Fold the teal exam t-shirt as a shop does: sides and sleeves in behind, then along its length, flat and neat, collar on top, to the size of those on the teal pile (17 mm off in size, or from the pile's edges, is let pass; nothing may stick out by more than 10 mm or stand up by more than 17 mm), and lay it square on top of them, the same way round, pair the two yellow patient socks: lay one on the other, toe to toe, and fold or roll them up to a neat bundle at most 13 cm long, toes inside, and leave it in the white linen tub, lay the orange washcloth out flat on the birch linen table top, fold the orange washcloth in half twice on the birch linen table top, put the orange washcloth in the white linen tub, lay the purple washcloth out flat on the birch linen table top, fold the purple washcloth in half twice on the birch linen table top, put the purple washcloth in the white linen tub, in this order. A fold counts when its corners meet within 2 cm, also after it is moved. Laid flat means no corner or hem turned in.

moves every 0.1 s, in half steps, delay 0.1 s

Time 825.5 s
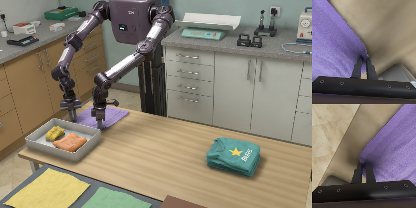C528 R370745662503599486598500522004e366655743 L410745639486599497522500402008e477651681

R500506504500500500497 L505504504501500498497
hold
hold
R504498506499500502500 L505498509497498501500
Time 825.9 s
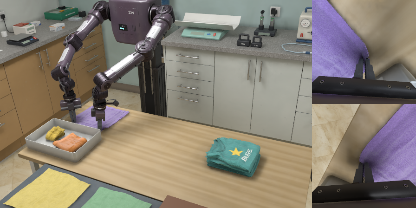C528 R370745662503599486598500522002e366655744 L410745639486599497522500402005e476651681

R507490509496500505500 L508490512495498502497
R509480515493500506504 L511482516492500503500
R512474516491500505500 L510474517491500505500
R514472517491500507500 L511470520489500504504
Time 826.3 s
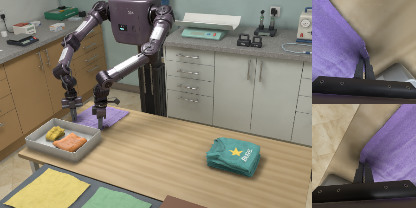C528 R371742664500598483598503522002e362657748 L411743641485599492522496403004e484653679

R514472517491500507500 L511470520489500504500
R514474517491502507500 L510474517489498506500
R512476516491502507500 L508476517489498506500
R511478514491500505500 L509480515489500504500
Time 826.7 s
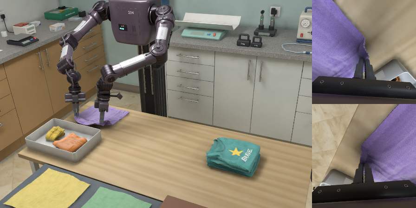C528 R374737667495597475597510520003e357658755 L413737644481597484524489404004e495654676

R508484512494500504500 L508484512492500503500
R506490507497500503500 L505490509
hold
hold
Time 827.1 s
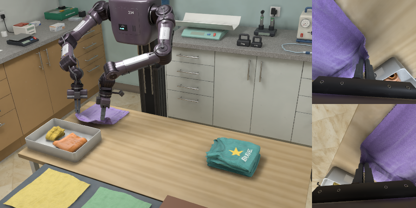C528 R375734669493596472597513520003e354659759 L414734646479596480524485404004e501654676

hold
R501498503 L501498503498500499500
L501498503
Le493508506
